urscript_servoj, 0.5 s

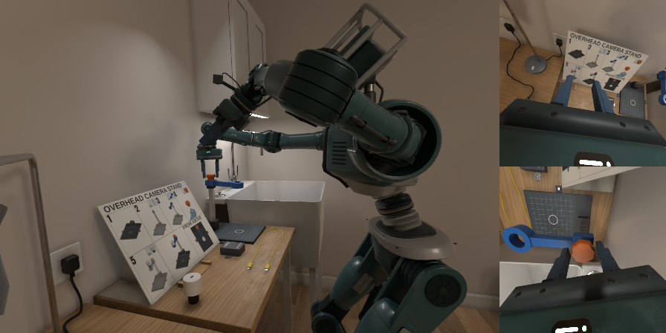R joints 88 30 -66 47 -108 105 -81, 617 -317 1010, 1 0 -100, 100 9 1, 49. L joints 112 50 -81 123 -108 83 65, 484 153 1169, 74 -12 -67, -15 -99 0, 36. Torso joints 372. Base. Camera 297 817 1169, 12 -99 -11, -99 -12 -5
servoj([1.5356, 0.5241, -1.1555, 0.8128, -1.8775, 1.8240, -1.4164]) # right
rq_move(142) # right
servoj([1.9524, 0.8782, -1.4143, 2.1406, -1.8787, 1.4502, 1.1357]) # left
rq_move(171) # left
set_torso([0.372])
set_base([0.000, 0.000, 0.0000])

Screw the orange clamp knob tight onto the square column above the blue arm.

servoj([1.5615, 0.5326, -1.2243, 0.8108, -1.8195, 1.8016, -2.4509]) # right
set_base([0.000, 0.000, -0.0003])
